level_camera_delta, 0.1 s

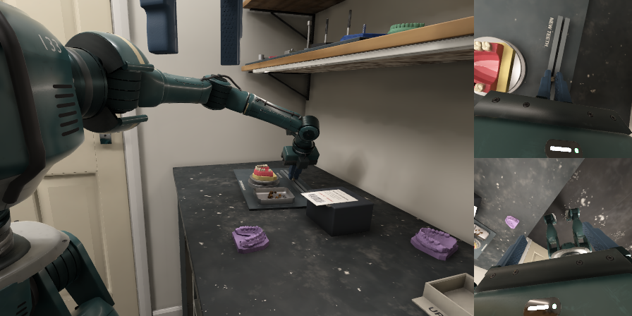R -31 -34 270, 0 100 0, -38 0 -92, 110. L 204 302 929, -7 87 48, 99 0 13, 10. Base. Camera 340, 0 25 97, 100 -1 0

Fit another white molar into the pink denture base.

R500500500 L500495500500500500497 B500500500
